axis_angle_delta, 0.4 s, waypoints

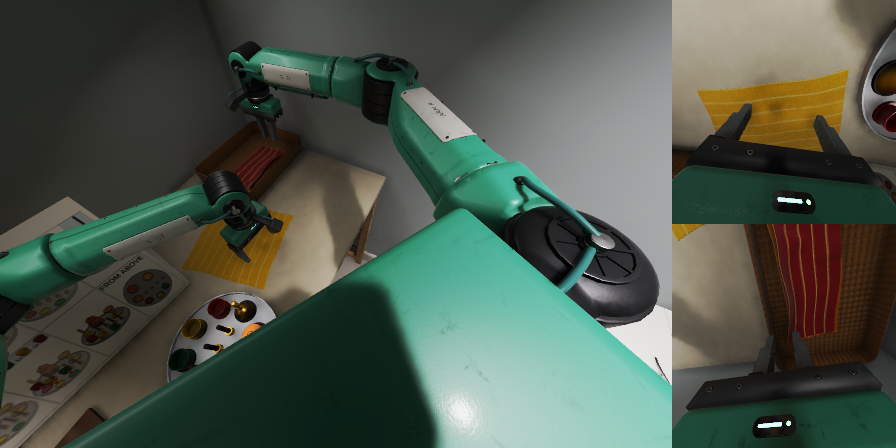R 779 -193 896, 0 -1 -100, 83 55 -1, 25. L 472 -10 812, 0 -1 -100, -46 89 -1, 93. Base. Head -32 57. Camera 116 -38 1360, 46 -29 -84, -53 -85 0

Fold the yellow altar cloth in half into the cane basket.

right position: -2.7 2.1 -0.1; rotation: 0.26 -0.19 0.95 1.1; gripper: 3.3
left position: 0.1 2.3 0.5; rotation: 0.03 -0.01 -1.00 12.5; gripper: 8.7
base: 0.0 0.0 0.0
